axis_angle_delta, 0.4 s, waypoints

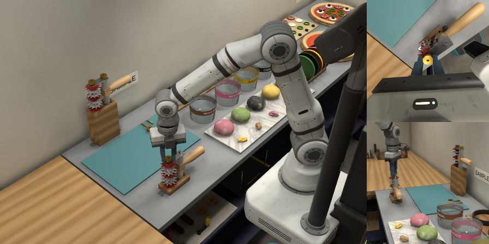R 402 313 149, -1 0 -100, -58 -82 0, 23. Base. Camera -379 1094 1190, 53 -58 -63, -74 -68 0

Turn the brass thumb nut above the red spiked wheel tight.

position: -0.1 -0.1 0.0; rotation: -0.01 0.00 -1.00 53.2; gripper: 1.6
base: 0.0 0.0 0.0
